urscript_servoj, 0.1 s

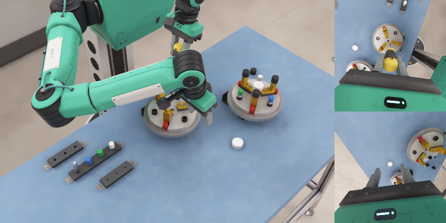R joints 90 39 -69 91 -82 99 -37, 632 -185 264, 2 24 -97, -100 0 -1, 56. L joints 124 14 -98 107 -59 71 3, 429 -84 300, 0 -19 -98, -100 -7 1, 31. Torso joints 624. Base. Camera 1135 -741 1116, -50 43 -75, 66 75 0
servoj([1.5633, 0.6857, -1.2066, 1.5809, -1.4384, 1.7303, -0.6397]) # right
rq_move(126) # right
servoj([2.1560, 0.2417, -1.7079, 1.8729, -1.0223, 1.2310, 0.0529]) # left
rq_move(182) # left
set_torso([0.624])
set_base([0.000, 0.000, 0.0000])

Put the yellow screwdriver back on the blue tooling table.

servoj([1.5323, 0.7172, -1.1129, 1.7219, -1.3212, 1.6352, -0.5113]) # right
servoj([2.0863, 0.4782, -1.6968, 1.9789, -1.0594, 1.0827, -0.0215]) # left
rq_move(255) # left
set_base([0.000, 0.000, -0.0005])
